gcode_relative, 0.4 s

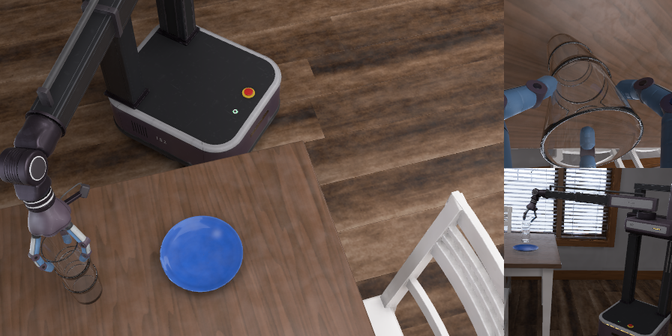R 347 -975 957, 31 -17 -94, 63 -70 34, 68, tips 0 -42 145, 31 22 145, -40 22 147. Camera 983 -1316 2327, -25 45 -86, 87 50 1

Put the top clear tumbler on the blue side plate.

G91 G1 X4.8 Y4.6 Z0.7 A-4.5 B4.6 C0.4 S52.9
